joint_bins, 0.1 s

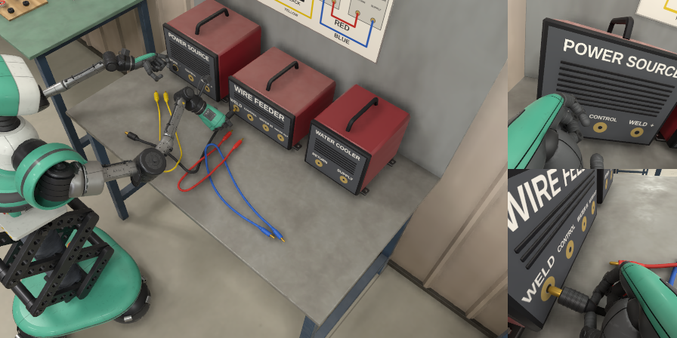R joints 73 17 -55 57 11 -88 135, 739 -234 22, 58 7 -82, -4 -99 -11, 2, tips 17 33 107, 18 55 110, 6 45 63, -10 43 56, -22 41 51. L joints 53 25 -33 85 41 -41 60, 709 64 115, 31 -76 -58, -95 -26 -16, 25, tips 16 -19 107, 17 -74 108, 6 -44 75, -10 -40 66, -22 -39 60. Torso joints 198. Base. Camera -180 -1164 1398, 47 40 -79, 66 -75 2

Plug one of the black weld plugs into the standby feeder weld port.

129 128 129 126 129 128 126 0 128 126 129 128 130 129 128 128 128 128 128 128 128 128 128 128 128 128 128 128 128 128 65 128 128 128 128 128 128 128 128 128 128 128 128 128 128 128 128 128 128 128
